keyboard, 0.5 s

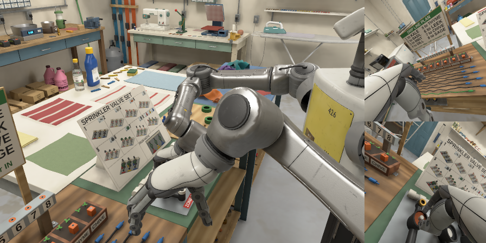R -57 654 820, 0 100 0, -85 0 52, 9, tips 16 33 134, 16 70 135, 7 47 75, -11 44 68. L -14 388 381, 0 100 0, 100 0 4, 104, tips 9 10 133, 25 -112 135, 7 -113 135, -11 -113 131. Base. Camera 1567, 0 46 89, 100 -1 0

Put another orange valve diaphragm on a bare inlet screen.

R> d8 r45 w65 e2 z3 thumb 0 -2 0 middle 0 0 3 ring 0 0 1
